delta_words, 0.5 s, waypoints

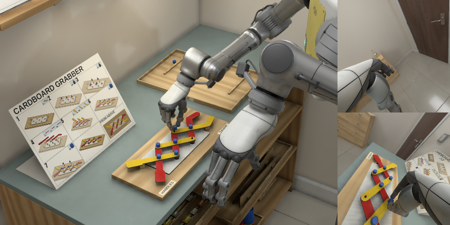R -20 1089 1461, 0 100 0, -81 0 -58, 3, tips 16 36 134, 17 63 136, 7 47 73, -11 45 64. L 94 679 742, 0 100 1, 72 -1 70, 104, tips 9 10 133, 25 -112 135, 6 -113 135, -11 -113 131. Base. Camera 1159, -2 58 82, 100 4 0

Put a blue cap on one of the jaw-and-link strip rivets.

R left 3 near 1 tipnear 2 tipleft 1 close 3t499504498i500495498m500500499r500500500 L right 0 B500500500
